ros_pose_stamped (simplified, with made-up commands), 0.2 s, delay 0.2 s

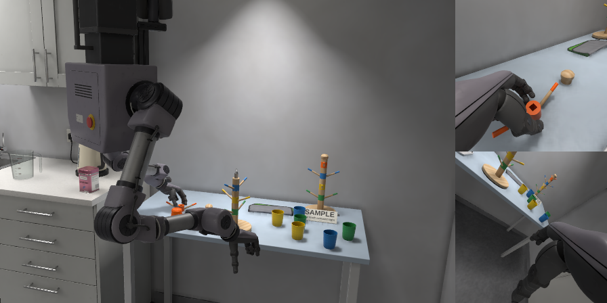R 303 -328 914, 17 -17 -97, 97 22 13, 96, tips 15 -12 123, 26 105 124, 5 106 125, -11 40 66, -27 37 59. L 573 420 830, 17 -42 -89, -93 -38 0, 48, tips 15 -15 125, 23 -78 125, 5 -79 126, -11 -40 66, -27 -38 59. Base. Camera -587 -1201 1568, 66 72 -22, 74 -67 3
right_pose: {position: {x: 0.3027, y: -0.3280, z: 0.9144}, orientation: {x: 0.624, y: 0.772, z: -0.011, w: 0.121}}
right_gripper: {position: 0.0960}
right_thumb: {thumb_x: 0.0150, thumb_y: -0.0123, thumb_z: 0.1230}
right_index: {index_x: 0.0259, index_y: 0.1055, index_z: 0.1244}
right_middle: {middle_x: 0.0050, middle_y: 0.1064, middle_z: 0.1253}
right_ring: {ring_x: -0.0113, ring_y: 0.0401, ring_z: 0.0659}
right_little: {little_x: -0.0270, little_y: 0.0373, little_z: 0.0595}
left_pose: {position: {x: 0.5728, y: 0.4204, z: 0.8299}, orientation: {x: 0.807, y: -0.543, z: 0.193, w: 0.129}}
left_gripper: {position: 0.0483}
left_thumb: {thumb_x: 0.0152, thumb_y: -0.0153, thumb_z: 0.1245}
left_index: {index_x: 0.0233, index_y: -0.0784, index_z: 0.1253}
left_middle: {middle_x: 0.0050, middle_y: -0.0788, middle_z: 0.1258}
left_ring: {ring_x: -0.0113, ring_y: -0.0401, ring_z: 0.0661}
left_little: {little_x: -0.0271, little_y: -0.0378, little_z: 0.0590}
base: {forward: 0.0000, left: 0.0000, turn_left: 0.000}

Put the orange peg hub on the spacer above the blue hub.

right_pose: {position: {x: 0.3026, y: -0.3281, z: 0.9144}, orientation: {x: 0.623, y: 0.772, z: -0.011, w: 0.122}}
right_thumb: {thumb_x: 0.0150, thumb_y: -0.0120, thumb_z: 0.1231}
right_index: {index_x: 0.0259, index_y: 0.1054, index_z: 0.1244}
right_ring: {ring_x: -0.0112, ring_y: 0.0396, ring_z: 0.0664}
right_little: {little_x: -0.0269, little_y: 0.0373, little_z: 0.0594}
left_pose: {position: {x: 0.5724, y: 0.4201, z: 0.8287}, orientation: {x: 0.807, y: -0.543, z: 0.193, w: 0.129}}
left_gripper: {position: 0.0459}
left_thumb: {thumb_x: 0.0152, thumb_y: -0.0173, thumb_z: 0.1245}
left_index: {index_x: 0.0233, index_y: -0.0764, index_z: 0.1253}
left_middle: {middle_x: 0.0050, middle_y: -0.0758, middle_z: 0.1258}
left_ring: {ring_x: -0.0115, ring_y: -0.0401, ring_z: 0.0654}
left_little: {little_x: -0.0275, little_y: -0.0381, little_z: 0.0582}
